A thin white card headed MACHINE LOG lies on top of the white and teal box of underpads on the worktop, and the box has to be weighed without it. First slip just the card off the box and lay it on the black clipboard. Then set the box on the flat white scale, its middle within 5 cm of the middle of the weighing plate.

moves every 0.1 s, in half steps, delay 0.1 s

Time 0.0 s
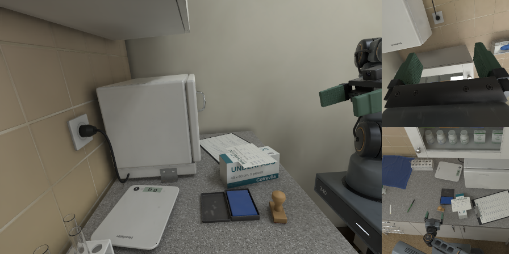C518 R576526351403524503496497400094e660502426

hold
R493502502499502497500
R482504503499506496500
R461508508496512492500
R436516515493516489500
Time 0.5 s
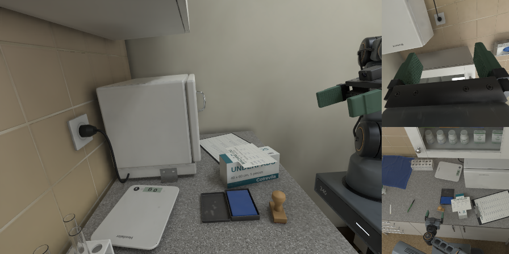C518 R572527352404527507492496400094e662500421

R415526529489518488500
R405536540485518489500
R408542554483512488500
R418542563480504489500
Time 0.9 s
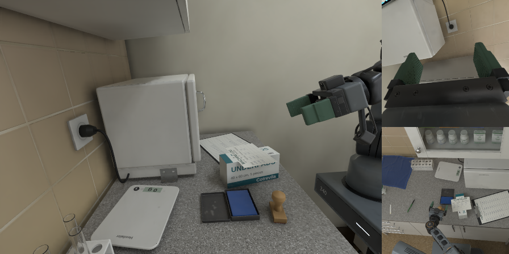C518 R553534360408537515479487403094e665493402

R436536572479498493500
R451532577477494494500
R465530579477490494500
R476528578477488494460
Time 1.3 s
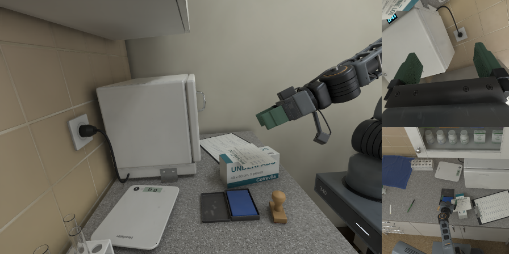C518 R542541376410544504482472406094e666492389

R484528579477488494460
R490528581475488494460
R496528581473484493500
R501530585471482492500
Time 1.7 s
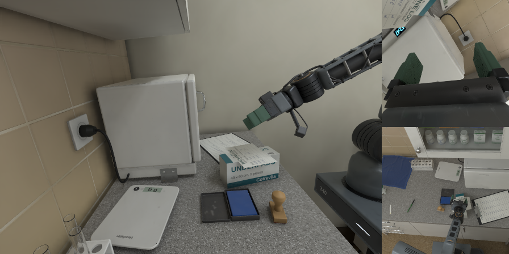C518 R540547393413547486489455412085e658489379

R507534587470480490460
R515540589464478488466
R522544581460474489500
R527550570455470489500
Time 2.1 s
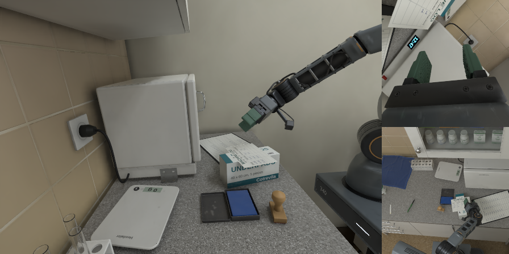C518 R543555411421546460499433425054e639487385

R528550549454468487500
R525546525454468487500
R518536504458472488500
R508526494463476492500
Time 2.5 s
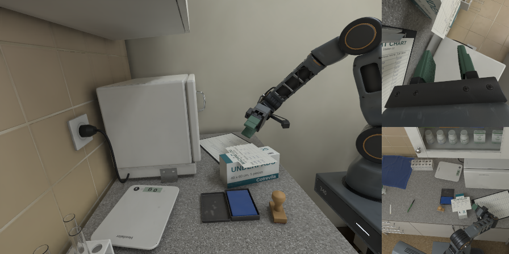C518 R549565418437533430506412453042e622492404

R503514491474482496500
R501508490484488497500
R500502494492494497500
hold
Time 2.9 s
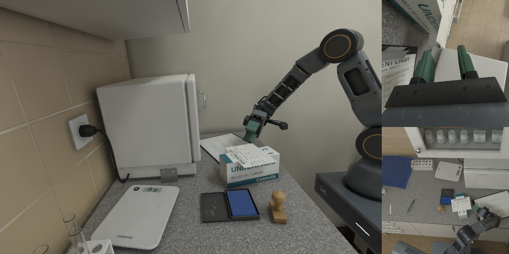C518 R549567416444525421507406466042e617495410

hold
R488508479500500500500
R477516461
R469520448
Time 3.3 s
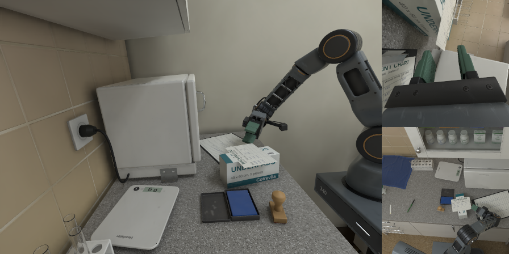C518 R547568412445524420507406466042e616496409

R468518449500502500460
R473514460500502500460
R484506473500500500460
R492492487
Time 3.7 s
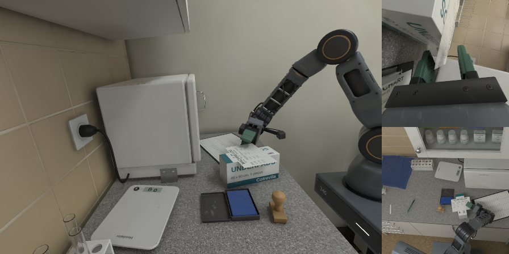C518 R541571403444525421507406466037e613496407

R497478497500500500463
R500468500
R500466500
R500472500
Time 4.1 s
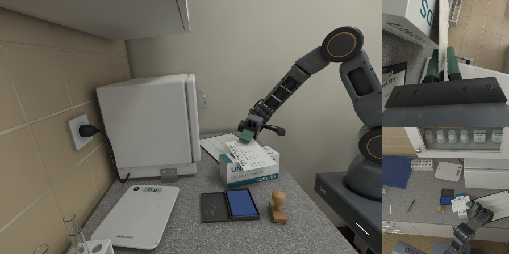C518 R541566403444525421507406466002e616494404

R500480500
hold
R500494500
R500484500
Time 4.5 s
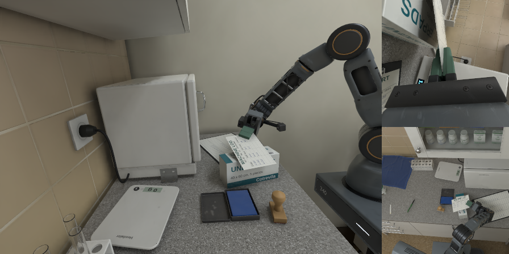C518 R541563403444525421507406466000e617493403

R500472500
R500466500
R500470500
R500482500
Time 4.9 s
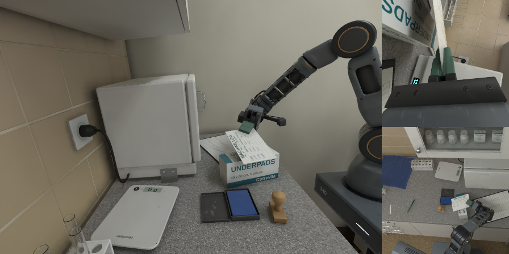C518 R541557403444525421507406466000e620492401

hold
hold
hold
R501498511497506501500
R499498527496516501500
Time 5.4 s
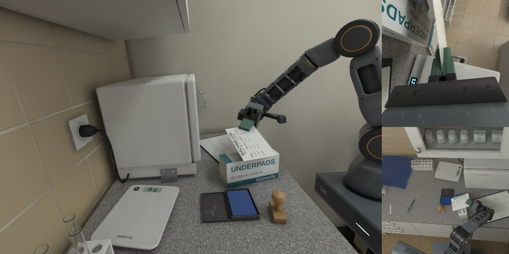C518 R541556404443524421507406467000e621491400

R499496552496530501500
R501494574493540502500
R503498594493550502500
R503504604494556500500
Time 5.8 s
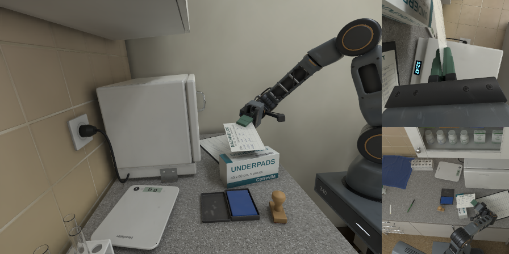C518 R541555419423520439499405470000e624491401

R505512607498558499500
R508520608503560499500
R512530609507558498500
R517540609510558495500
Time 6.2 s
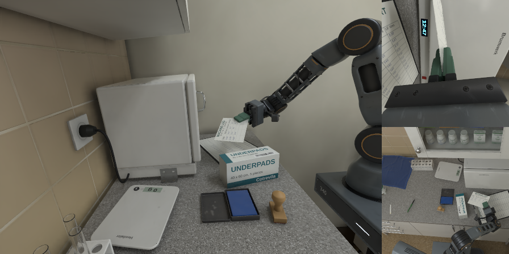C518 R543559441405521476486405473000e627491403

R517548602509558492500
R518548592509554491500
R513544568508546490500
R507540542506534489500
